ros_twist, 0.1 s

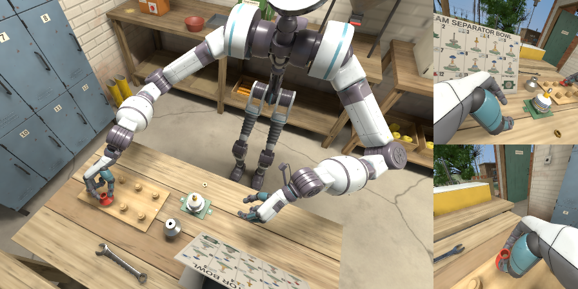R 855 -475 62, 46 34 -82, 59 -81 0, 11, tips 21 35 153, 24 79 155, 9 54 80. L 679 81 93, -1 -70 -71, -100 1 0, 19, tips 21 -30 153, 22 -85 155, 9 -54 93. Base. Camera 1013 90 899, -56 -23 -79, -40 92 2

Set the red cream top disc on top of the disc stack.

right_twist: {linear: {x: 0.000, y: 0.000, z: 0.030}, angular: {x: 0.00, y: 0.00, z: 0.00}}
right_gripper: {position: 0.000}
right_thumb: {thumb_x: 0.000, thumb_y: 0.000, thumb_z: 0.000}
right_index: {index_x: 0.000, index_y: 0.000, index_z: 0.000}
right_middle: {middle_x: 0.000, middle_y: 0.000, middle_z: 0.000}
left_twist: {linear: {x: 0.000, y: 0.000, z: 0.000}, angular: {x: 0.00, y: 0.00, z: 0.00}}
left_gripper: {position: 0.019}
left_thumb: {thumb_x: 0.000, thumb_y: 0.000, thumb_z: 0.000}
left_index: {index_x: 0.000, index_y: 0.000, index_z: 0.000}
left_middle: {middle_x: 0.000, middle_y: 0.000, middle_z: 0.000}
cmd_vel: {linear: {x: 0.000, y: 0.000}, angular: {z: 0.00}}
